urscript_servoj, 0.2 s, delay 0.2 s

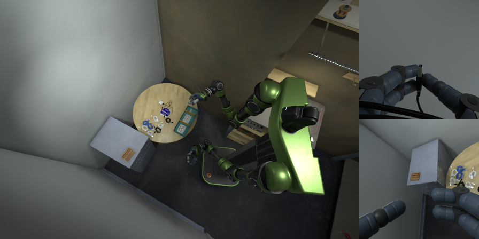R joints 39 -2 138 81 -90 97, 495 -298 796, 79 21 -57, -16 -84 -53, 30, tips 0 -24 129, 12 23 131, -12 23 131. L joints -51 4 59 -121 -96 -129, 442 120 564, 39 90 17, 70 -41 58, 1, tips 0 11 144, 12 -7 146, -12 -8 146. Torso joints 821. Base. Camera 517 309 1984, 3 -36 -93, -99 -10 1
servoj([0.6822, -0.0351, 2.4095, 1.4219, -1.5681, 1.6969]) # right
rq_move(194) # right
set_thumb([0.000, -0.024, 0.129]) # right
set_index([0.012, 0.023, 0.131]) # right
set_middle([-0.012, 0.023, 0.131]) # right
servoj([-0.8851, 0.0714, 1.0320, -2.1186, -1.6715, -2.2562]) # left
rq_move(252) # left
set_thumb([0.000, 0.011, 0.144]) # left
set_index([0.012, -0.007, 0.146]) # left
set_middle([-0.012, -0.008, 0.146]) # left
set_torso([0.821])
set_base([0.000, 0.000, 0.0000])

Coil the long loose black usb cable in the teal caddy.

servoj([0.6827, -0.0353, 2.4096, 1.4228, -1.5683, 1.6966]) # right
set_thumb([0.000, -0.024, 0.130]) # right
set_middle([-0.012, 0.022, 0.130]) # right
servoj([-0.8352, 0.3108, 0.8012, -1.4538, -1.8080, -2.7747]) # left
rq_move(255) # left
set_thumb([0.000, -0.004, 0.138]) # left
set_index([0.012, 0.003, 0.141]) # left
set_middle([-0.012, 0.004, 0.141]) # left
set_base([0.000, 0.000, 0.0001])
